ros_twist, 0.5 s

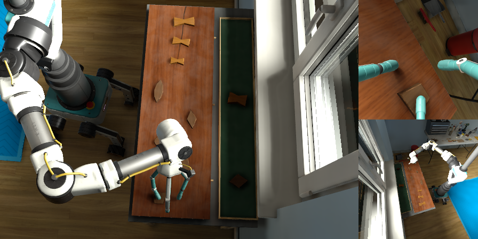R 601 -461 55, 9 -62 -78, -79 -52 32, 65, tips 0 -41 200, 35 20 200, -29 22 198. Base. Camera 660 -573 1377, -6 30 -95, 98 22 0

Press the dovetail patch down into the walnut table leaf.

twist: {linear: {x: -0.017, y: -0.003, z: 0.101}, angular: {x: 0.00, y: 0.00, z: 0.07}}
gripper: {position: 0.138}
thumb: {thumb_x: 0.000, thumb_y: -0.056, thumb_z: 0.000}
index: {index_x: 0.049, index_y: 0.030, index_z: 0.000}
middle: {middle_x: -0.082, middle_y: 0.042, middle_z: -0.009}
cmd_vel: {linear: {x: 0.000, y: 0.000}, angular: {z: 0.000}}
